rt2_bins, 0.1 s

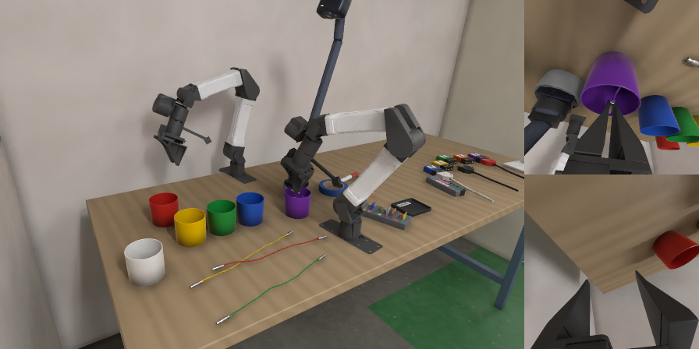R 339 -303 123, 47 8 -88, 19 96 19, 75. L 94 101 87, 11 -42 -90, 97 23 1, 8. Camera 843 819 583, -59 -71 -39, -78 63 2

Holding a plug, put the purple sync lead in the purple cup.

0 128 128 128 128 128 128 0 128 126 121 134 129 128 255
